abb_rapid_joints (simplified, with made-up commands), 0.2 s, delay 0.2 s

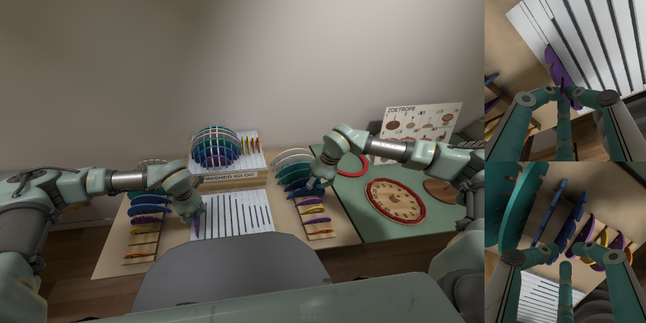R joints 75 63 -91 110 -130 94 21, 432 -343 125, 0 0 -100, -100 0 0, 22, tips 0 -19 146, 16 10 146, -16 10 146. L joints 70 38 -96 120 -140 99 -35, 372 143 86, -5 -1 -100, 1 -100 1, 0, tips 0 9 145, 5 -6 143, -5 -5 144. Torso joints 451. Base. Camera 104 -10 684, 65 -7 -75, -11 -99 0
T_ROB_R: MoveAbsJ [74.7,62.5,-91.2,110.1,-130.1,94.2,20.6], v10, fine, tool0;
T_ROB_R: g_MoveTo 21.9;
T_ROB_R: Set_thumb [0.0,-18.8,146.1];
T_ROB_R: Set_index [16.3,9.8,146.4];
T_ROB_R: Set_middle [-16.3,9.8,146.4];
T_ROB_L: MoveAbsJ [70.4,37.7,-95.9,120.4,-140.3,99.4,-35.4], v10, fine, tool0;
T_ROB_L: g_MoveTo 0.0;
T_ROB_L: Set_thumb [0.0,9.1,145.1];
T_ROB_L: Set_index [4.5,-5.5,143.5];
T_ROB_L: Set_middle [-4.9,-5.4,143.6];
Set_torso [451.3];
Set_base [0.0,0.0,0.0];

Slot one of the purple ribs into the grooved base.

T_ROB_R: MoveAbsJ [71.6,61.6,-91.4,108.5,-131.4,90.8,22.0], v80, fine, tool0;
T_ROB_R: g_MoveTo 22.1;
T_ROB_R: Set_index [16.0,9.8,147.0];
T_ROB_R: Set_middle [-16.0,9.9,147.0];
T_ROB_L: MoveAbsJ [70.8,37.2,-97.1,121.6,-142.2,100.2,-34.7], v30, fine, tool0;
T_ROB_L: g_MoveTo 39.5;
T_ROB_L: Set_thumb [0.0,-21.4,122.3];
T_ROB_L: Set_index [-26.9,15.1,109.6];
T_ROB_L: Set_middle [26.9,15.2,109.7];
